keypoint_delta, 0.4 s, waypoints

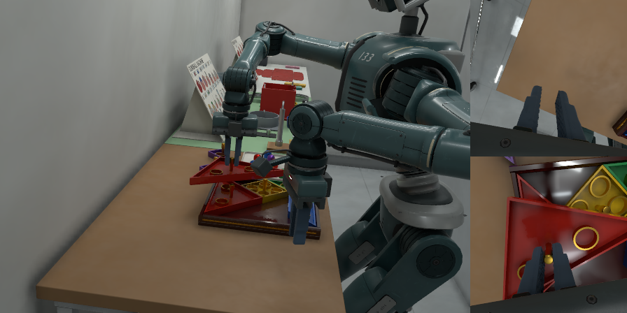R 23 407 1176, 0 100 1, 100 0 2, 12. L 141 395 773, 1 100 0, -13 0 99, 20. Base. Camera 517, 2 32 95, 100 -8 0

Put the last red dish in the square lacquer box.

R566514401512499508484499490 L500500500
